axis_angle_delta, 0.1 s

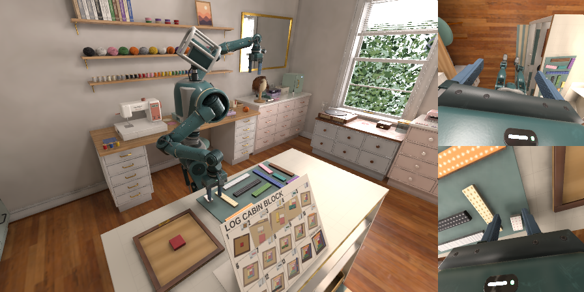R -56 -482 918, 0 1 -100, -99 -16 0, 45. L 513 117 1385, 0 0 -100, 0 -100 0, 110. Base. Camera -339 -1169 1555, 36 82 -45, 91 -41 0

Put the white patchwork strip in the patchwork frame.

right position: -0.3 1.2 0.1; rotation: 0.00 0.00 -1.00 0.5
base: 0.0 0.0 0.0
